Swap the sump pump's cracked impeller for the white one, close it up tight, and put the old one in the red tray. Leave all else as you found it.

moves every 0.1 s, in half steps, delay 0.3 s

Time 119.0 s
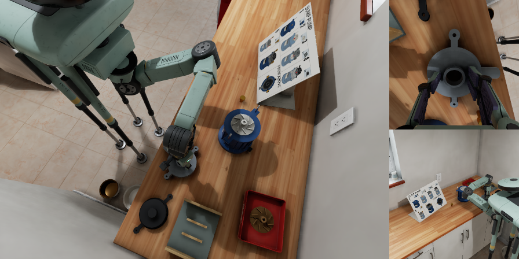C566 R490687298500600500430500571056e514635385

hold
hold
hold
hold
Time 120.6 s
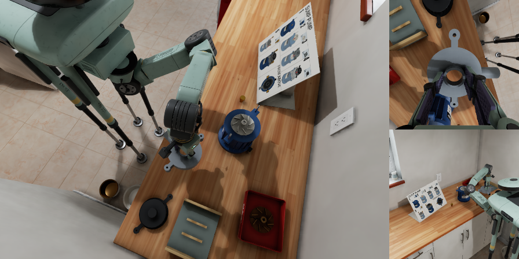C566 R495654301500600500430500571044e508623385

R550460526
R563476531
R575490538e500502528
R585496544e497498533
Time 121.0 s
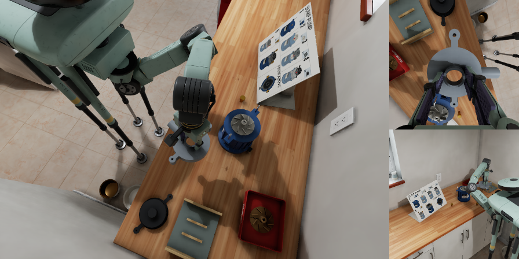C566 R501638304500600500430500571044e505618384

R589498546e496496532
R593500546e496496528
R595500547e496498523
R593500546e497498514
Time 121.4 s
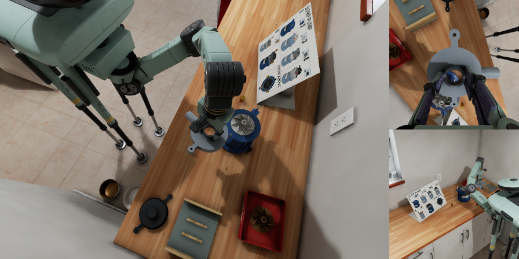C566 R518636312499600500430500571044e505618390

R589498546e496496507
R584498543e497496501
R568498534e498496496
R549500523e499498495
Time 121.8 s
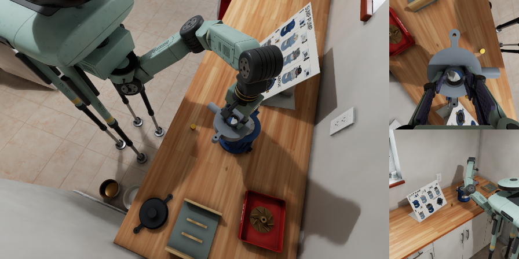C566 R537637322499600500430499571044e504617394

R524500511
hold
R500498500
hold
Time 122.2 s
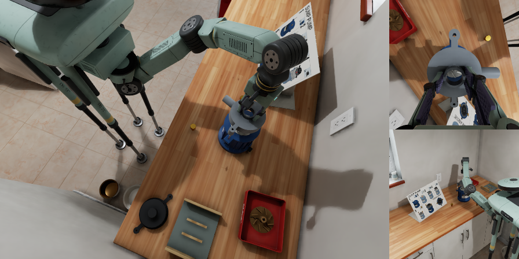C566 R550637328499600500430500571044e504617394

hold
R499504497
R499508497
R500510500
R500508500
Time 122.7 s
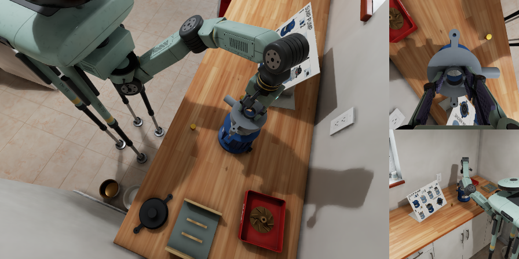C566 R550636329500600500430500571044e504617394

R500508500
R500510500
R500510500
R500510500
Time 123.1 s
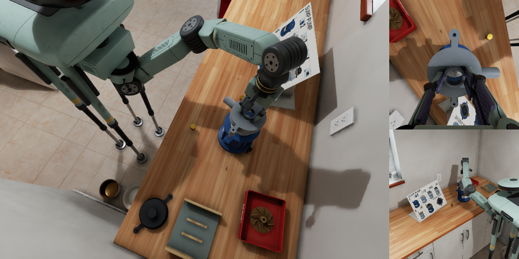C566 R550639328500600500430500571044e504618395

R500510500
R500510500
R500510500
R500510500
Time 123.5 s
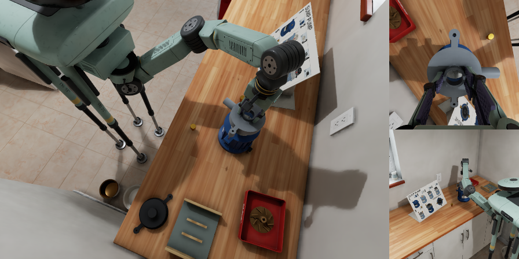C566 R550641328500600500430500571044e505619396

R498510499
R500508500
R500508500
R500510500
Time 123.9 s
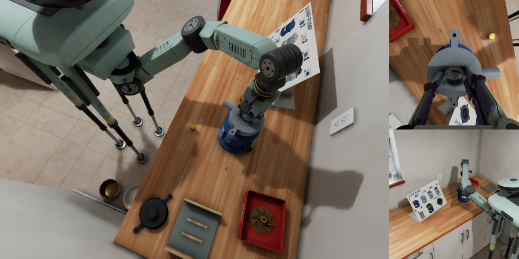C566 R550643328500600500430500571044e505620397

R500510500
R500510500
R500512500
R500510500
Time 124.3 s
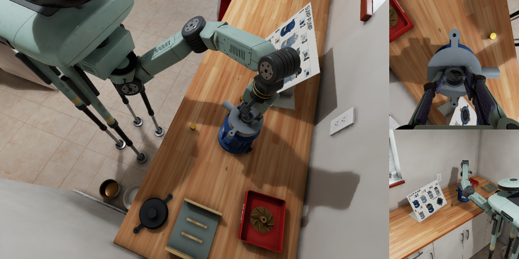C566 R550645328500600500430500571044e506621398

R500508500
R500508500
R500510500
R500510500
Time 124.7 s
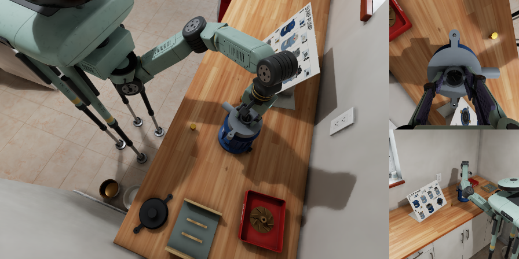C566 R550648328500600500430500571044e506622399

R500510500
R500510500
R500510500
R500508500
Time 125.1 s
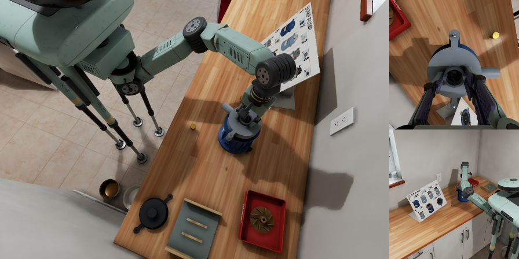C566 R550650328500600500430500571044e507623400

R500506500
hold
hold
R500500500
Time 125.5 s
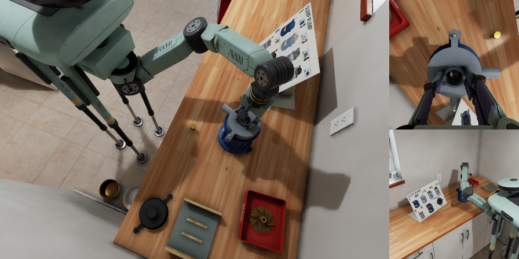C566 R550652328500600500430500571044e507624401

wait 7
R500500500500500500517
hold
hold
hold
hold
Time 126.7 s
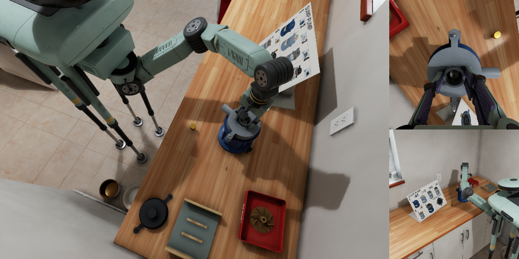C566 R550652328500600500430500571045e507624401

hold
R500498500
R500486500
R500476500
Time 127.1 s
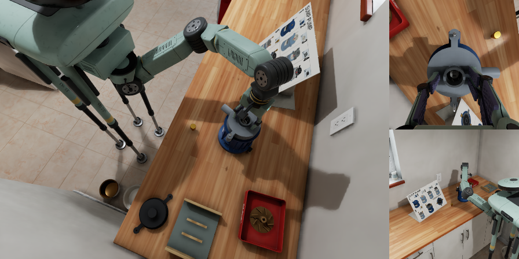C566 R550652328500600500430500571061e507624401

R500470500
R498470499500498500490
R494472494
R486478488500500500500
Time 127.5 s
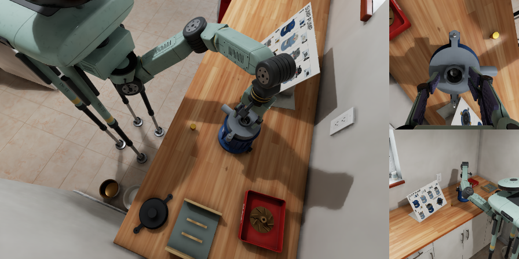C566 R550649328500600500430500571061e507623400

R474488476
R461496464
R443500447
R427500433
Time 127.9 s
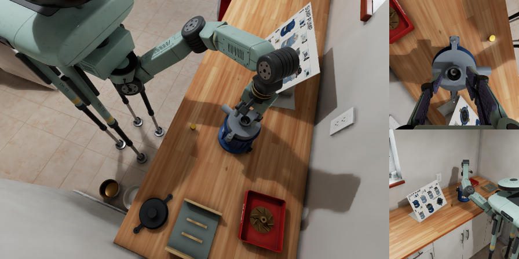C566 R548644327500600500429500571051e506620397

R422500428
R420502427e508506454
R421506425e510512450
R421514425
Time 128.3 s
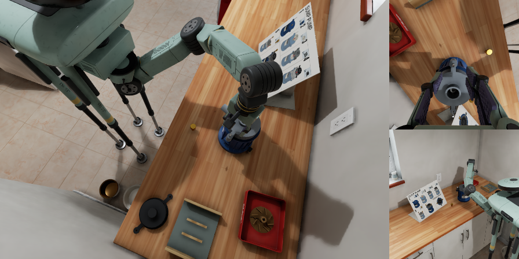C566 R536644315500600500429500571051e505618393

R422524430
R424534431
R424540431e509528443
R427542431e510532439
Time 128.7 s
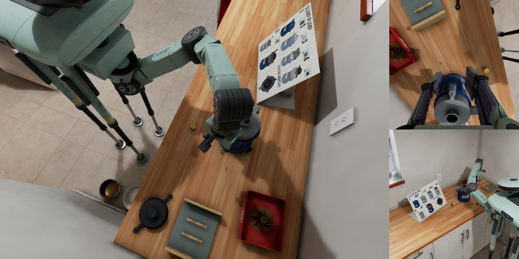C566 R519646299500600500429500571051e506619383

R425544430
R427540433
R426540432
R427542433
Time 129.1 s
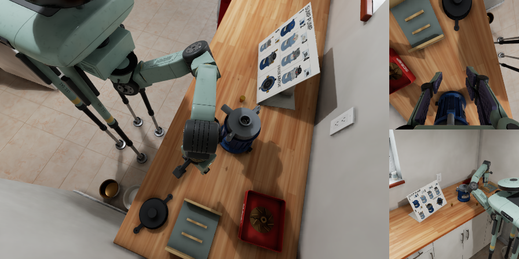C566 R503654285500600500429500571051e507623371

R426542432
R426542432
R426540432
R429540434
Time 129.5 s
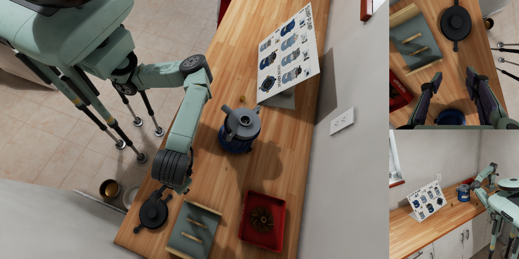C566 R487663271500600501429500571051e504625358

R439534442
R449530452
R462526465
R474526476
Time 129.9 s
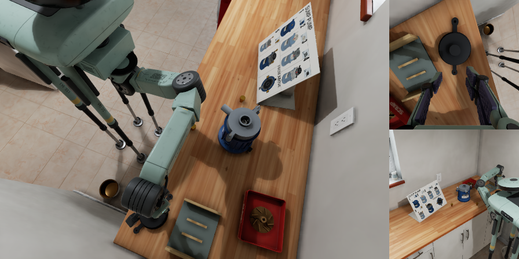C566 R472671257500600501429499571051e498628343

R485532487
R494532494
R498520499
R500506500
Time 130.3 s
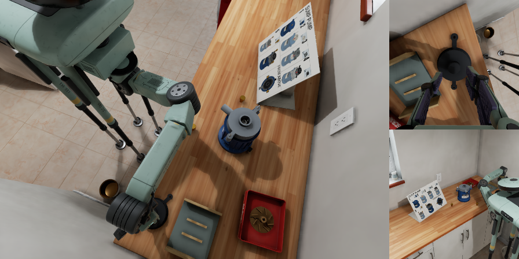C566 R465677250500600500429500571051e494631334

hold
hold
R500516500
R500534500
R502542501
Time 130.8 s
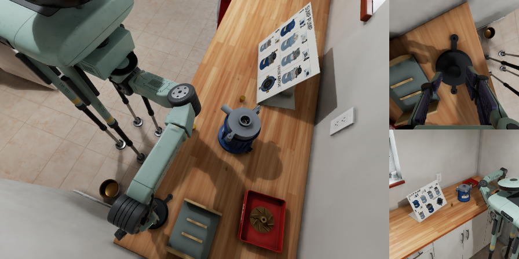C566 R464681250500600500429500571051e495633334

R502536501500502500500
R500520500
R500508500
hold
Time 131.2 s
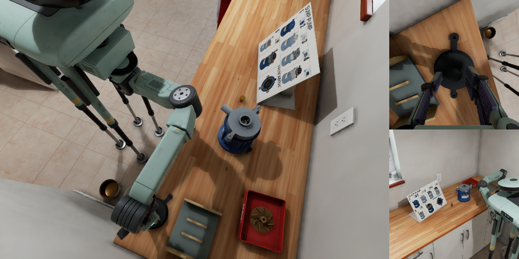C566 R464686250500600500429500571051e496635334

R500500500500500500476
R500500500
hold
hold
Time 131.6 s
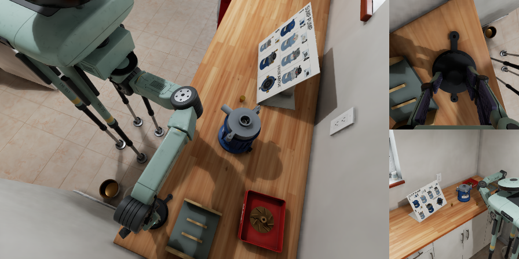C566 R464689250500600500430500571051e496636334

hold
hold
hold
R500500500500500500492
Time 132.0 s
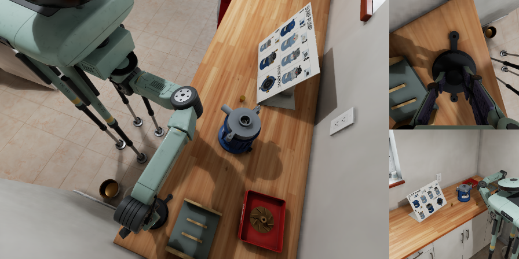C566 R464689250500600500430500571035e496636334

hold
hold
hold
hold
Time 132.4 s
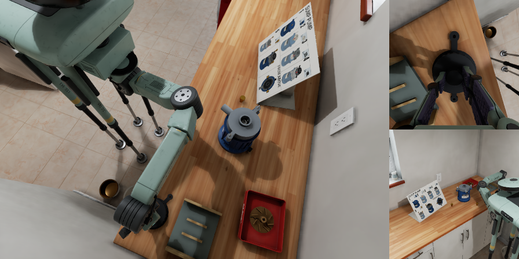C566 R464689250500600500430500571034e496636334

R500478500
R502456501
R502440504
R509438508
R521444519
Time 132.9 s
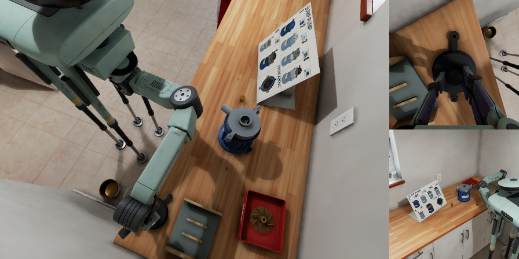C566 R465686250500600500430500571034e496636334

R537452532
R549450547
R560446557
R567442561
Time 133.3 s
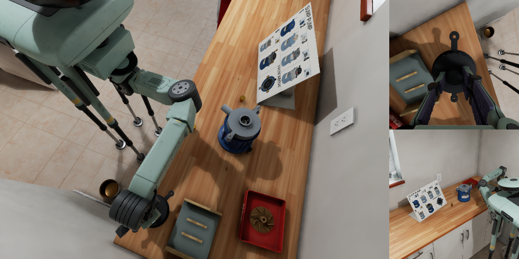C566 R468674252500600500430500571034e495630336

R568442562
R568442562
R568442562
R569442565
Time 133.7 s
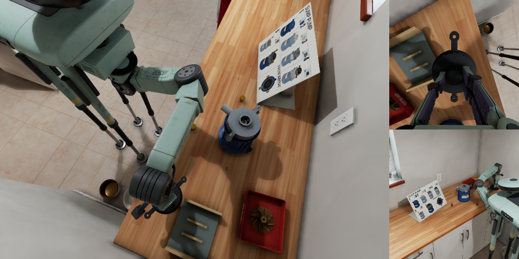C566 R480663264500600499430500571034e500626348

R569442565
R568442562
R568444562
R571454566
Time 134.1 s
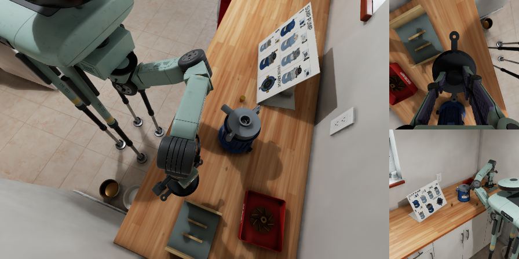C566 R495651278500600499430500571034e503622361

R574466568
R578480570
R578490572e505498556
R580498573e502496557
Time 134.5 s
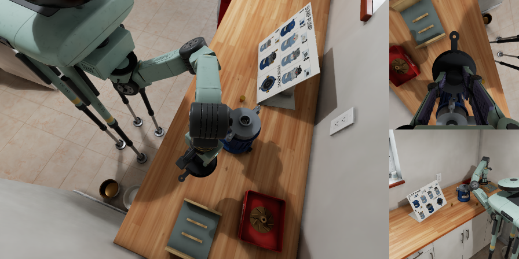C566 R510640291500600499430500571034e504619371

R581500576e501496556
R582500574e500498548
R578500572e498498540
R577500571e496498535
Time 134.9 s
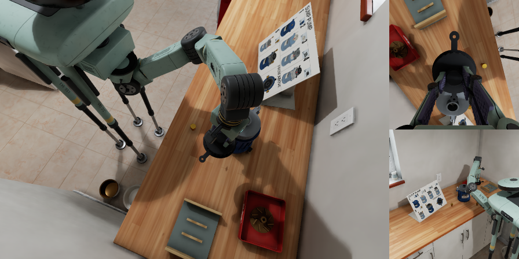C566 R526638306500600500430500571034e505619382

R573498567e496498528
R561498555e498498520
R543500538e498498512
R521500519
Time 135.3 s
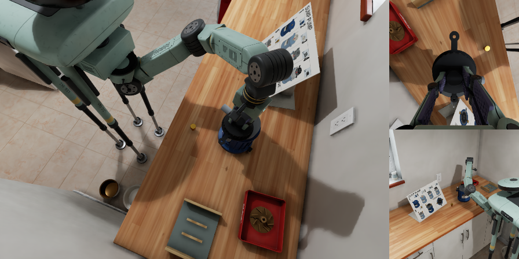C566 R543638322499600500430500571034e505619392

R506500506
hold
hold
hold
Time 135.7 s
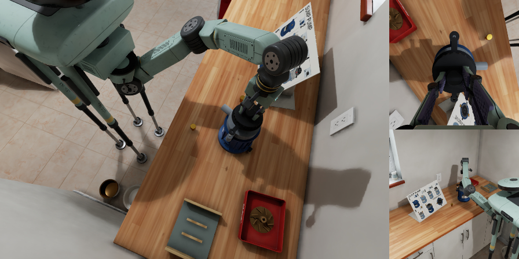C566 R550638329500600500430500571034e505618395

R500504500
R498508499
R500510500
R500510500
R500510500
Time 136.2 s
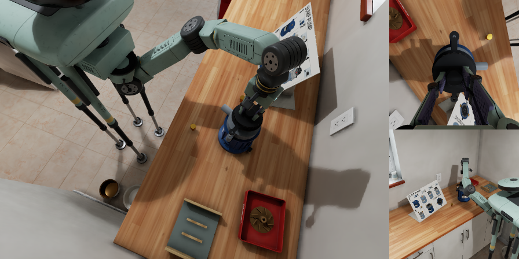C566 R550639328500600500430500571034e505619395

R500510500
R500510500
R498510499
R498510499
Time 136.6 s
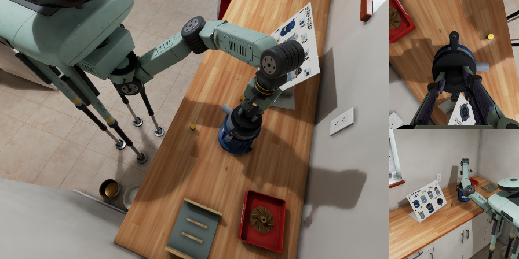C566 R550641328500600500430500571034e505620396

R500510500
R500510500
R500510500
R500510500
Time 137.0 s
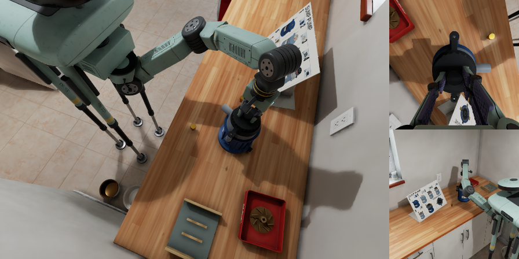C566 R550643328500600500430500571034e506620397

R500512500
R500512500
R500510500
hold
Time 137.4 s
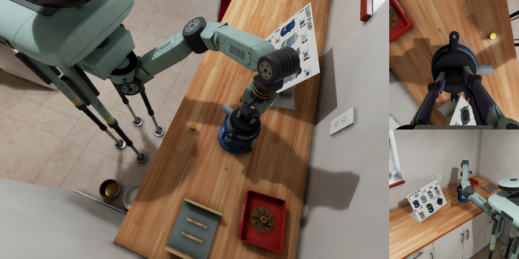C566 R550645328500600500430500571034e506621398

hold
R500500500
hold
hold
hold
R500500500500500500518
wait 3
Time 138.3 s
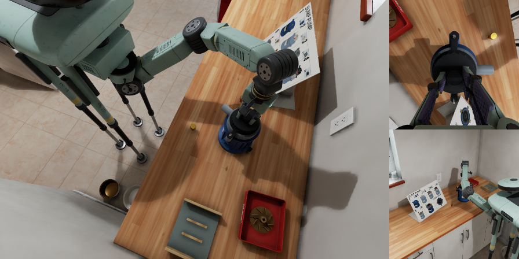C566 R550646328500600500430500571034e507622399

hold
hold
hold
R500492500
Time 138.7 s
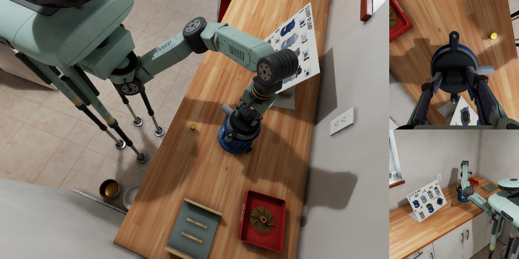C566 R550647328500600500430500571052e507622399

R500482500
R500472500
R500470500500498500490
R495474501500496500500
R487478502500492500500
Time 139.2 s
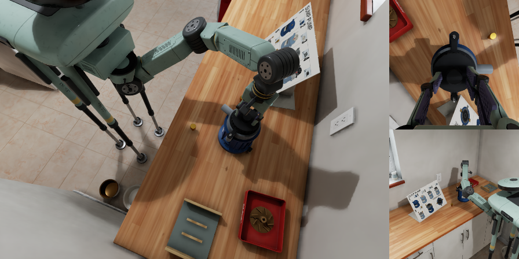C566 R550645328500600500430500571052e506621398

R472484505500480500500
R456494509500468500500
R436500516500454500500
R415500520500440500500e479490557
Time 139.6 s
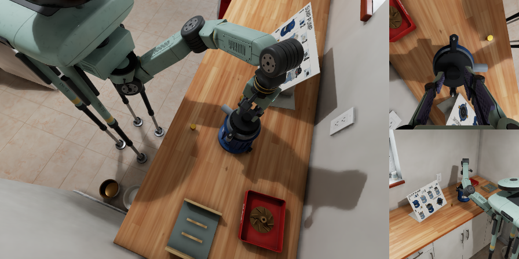C566 R549639329500600500428500569042e505619396

R402498522502434501500e481496558
R399500523501430503500e481498554
R410506520499434502500e479496548
R420514519499436502500e481500542
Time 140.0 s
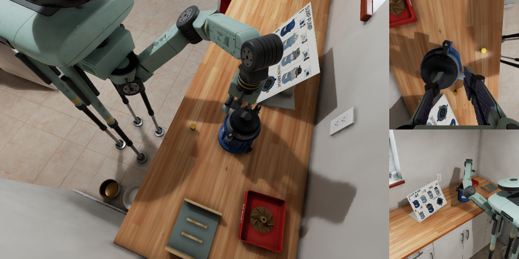C566 R536638332501600500410501543042e501616406

R434532515501436503500e496516535
R447552511500436504500e510532531
R463570509501438503500e515538530
R471584506499436502500e505530532
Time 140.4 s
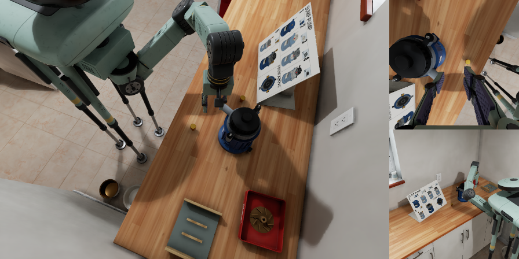C566 R517640336501600500400501497042e496615416

R475594507499432502500e507536532
R475598507499430502500e506534529
R476600505499430502500e514544524
R476594505500436500500e510536519
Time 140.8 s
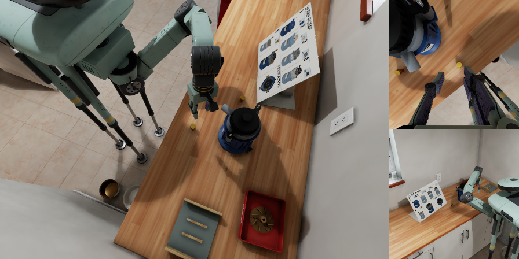C566 R508653338501600500412501453042e498621423

R485576503500458500500
R492556502499480502500
R497532501
hold
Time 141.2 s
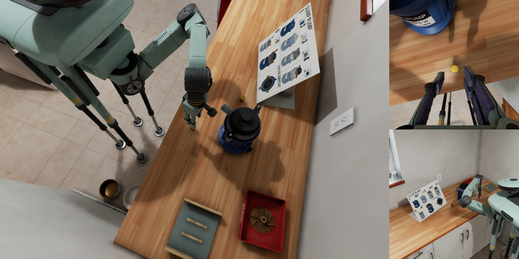C566 R503674339500600500445500417042e500629428

hold
hold
R500516500
R502532501501500498500
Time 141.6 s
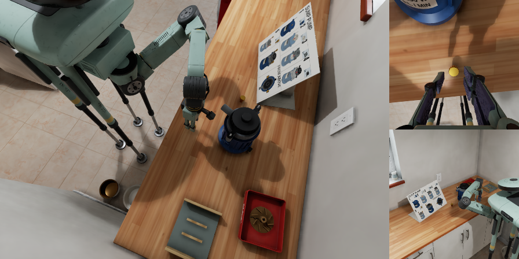C566 R502682339500600500452500412042e500631429

R503538499
R501534498
R500522500
hold
